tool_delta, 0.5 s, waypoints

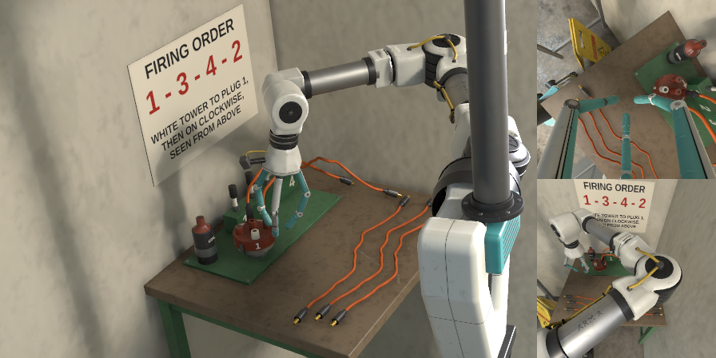R -103 966 1541, -18 98 3, 18 0 98, 33, tips 0 -23 200, 19 12 199, -20 11 199. Base. Camera 1125, -6 48 87, 99 13 0

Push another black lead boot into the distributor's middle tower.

R447438551567505532501t500500500i500500500m499500500 B500500500
